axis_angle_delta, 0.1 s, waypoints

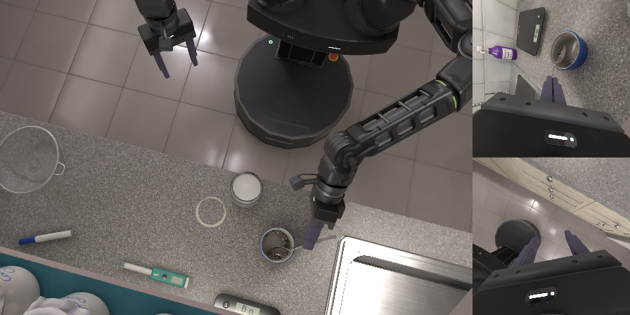R 432 -329 159, 14 11 -98, 65 -76 0, 66. L 766 87 78, 74 1 -67, -67 -4 -74, 2. Camera 799 -90 968, -21 -5 -98, -25 97 0

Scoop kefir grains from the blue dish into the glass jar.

right position: 0.0 0.0 0.0; rotation: -0.35 -0.28 0.90 0.7
left position: 1.5 0.3 -0.3; rotation: 0.08 -0.33 -0.94 16.6; gripper: 0.0
